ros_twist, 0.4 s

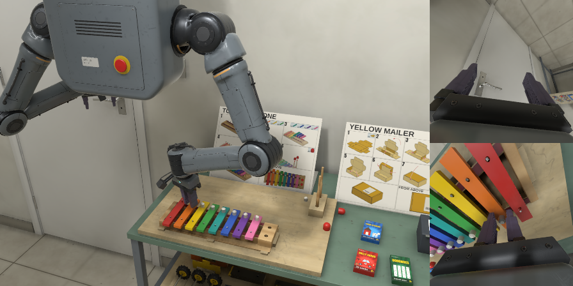R 146 -107 77, 15 -7 -99, 41 91 0, 23. L 348 365 313, 39 27 -88, -57 82 0, 94. Base. Camera -972 -651 944, 83 33 -46, 36 -93 -3

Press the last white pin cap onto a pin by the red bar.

right_twist: {linear: {x: 0.010, y: -0.017, z: 0.047}, angular: {x: 0.00, y: 0.00, z: -0.04}}
right_gripper: {position: 0.030}
left_twist: {linear: {x: 0.000, y: 0.000, z: 0.000}, angular: {x: 0.00, y: 0.00, z: 0.00}}
left_gripper: {position: 0.094}
cmd_vel: {linear: {x: 0.000, y: 0.000}, angular: {z: 0.000}}
